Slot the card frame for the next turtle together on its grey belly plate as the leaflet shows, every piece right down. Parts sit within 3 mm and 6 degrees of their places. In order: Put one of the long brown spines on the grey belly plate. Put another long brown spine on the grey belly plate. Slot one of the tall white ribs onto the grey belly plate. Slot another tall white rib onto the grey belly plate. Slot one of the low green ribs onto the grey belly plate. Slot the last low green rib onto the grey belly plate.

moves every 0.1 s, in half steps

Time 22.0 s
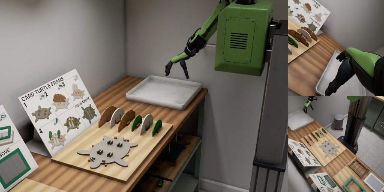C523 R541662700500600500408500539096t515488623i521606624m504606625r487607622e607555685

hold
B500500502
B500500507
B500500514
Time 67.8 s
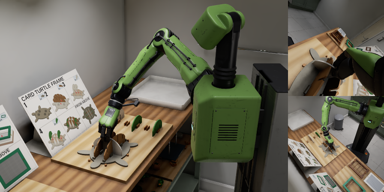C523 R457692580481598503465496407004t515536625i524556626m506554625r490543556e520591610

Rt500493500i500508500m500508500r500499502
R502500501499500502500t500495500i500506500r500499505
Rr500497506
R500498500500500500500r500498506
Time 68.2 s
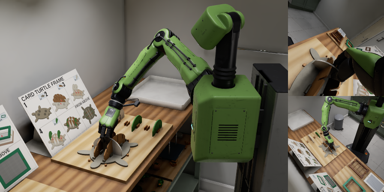C523 R457692580480598502465495407017t515530625i524563626m506562625r490541560e521592610

Rm500501500r500499505
Rr500500504
hold
R503490500e500490500
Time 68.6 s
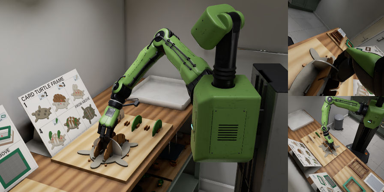C523 R457692580480598502465495407018t515530624i524563626m506563625r490540566e520592610

R503474500e500474500
R501462498e500462500
R501462498e500464500
R500472500e500472500
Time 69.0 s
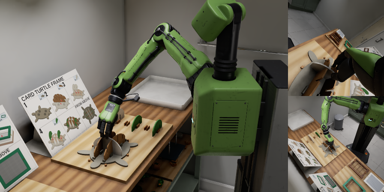C523 R457685580480598502465495407018t515530624i524563626m506563625r490540566e520585610

hold
hold
hold
hold
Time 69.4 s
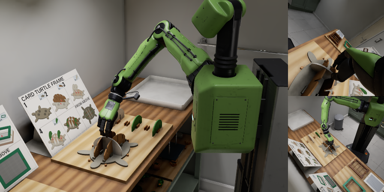C523 R457684580480598502465495407018t515530624i524563626m506563625r490540566e520584610

hold
R496496515496512499500t500498500i500502500m500503500
R487494534491526495500
R485496555488540492500m500502500
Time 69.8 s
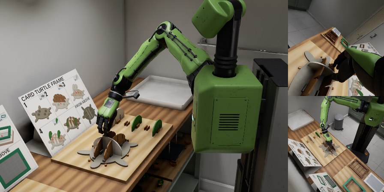C523 R456683585483599500453492412021t515529625i524565626m506565625r490540566e522585611

R484500565484550491500
R486504572484556491500
R489508575485556490500
R491512576488556490500
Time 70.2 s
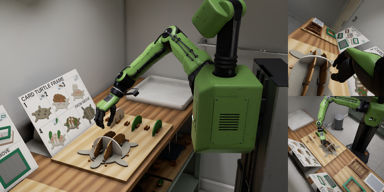C523 R453684600489599494422488438022t515528625i524565626m506566625r490540566e528590614

R493514576489556488500
R496516576491556489500
R501516577491556489500
R502518578489556491500
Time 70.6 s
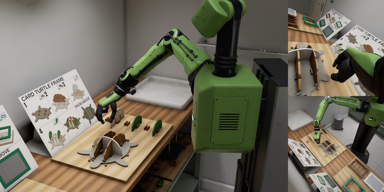C523 R453687616494599490403491476022t515528625i524565626m506566625r490540566e531594615

R505516578491556492500
R508518577491556492500
R509514576491556492500
R509514570492552494500
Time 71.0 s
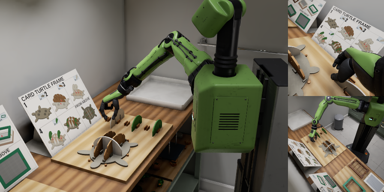C523 R455691632494599484401497517022t515528625i524565626m506566625r490540566e532596616

R508510562493546496500
R507508548493536496500
R504506535494526498500
R503502518498514499500
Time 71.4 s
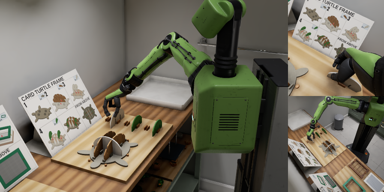C523 R456692641492598481408500540022t515528625i524565626m506566625r490540566e530597616

R500500506
hold
hold
R509502518504500498500t500503500i500497500m500497500
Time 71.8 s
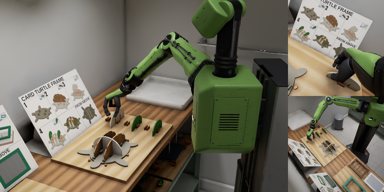C523 R456692642492598482409500541022t515528625i524565626m506565625r490540566e530597615

R517504536508502496500t500505499i500497499m500498499
R521504544511502496500t500503500i500498500m500497500
R521504544512502495500t500504499i500498499
R517502536510500495500t500502500i500498500
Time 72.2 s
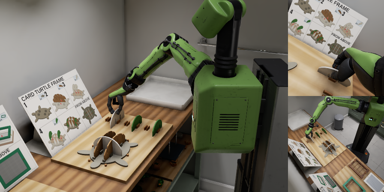C523 R461693651495599489409500542014t515533624i524562625m506562625r490540566e530598616

R512502526508500496500t500504500i500495500m500496500
R507502514m500495500
Rt500503500i500496500
Rt500504500i500495500m500495500
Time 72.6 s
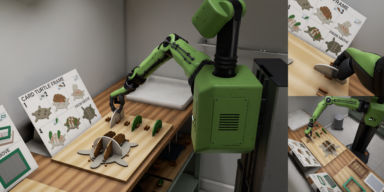C523 R462693654496600492409499542006t515536624i524557625m506558625r490540566e530599616

Ri500495500m500495500
Rt500503500i500495500m500495500
Rt500500499i500499500m500499500
R500498500t500505498i499498499m500499499
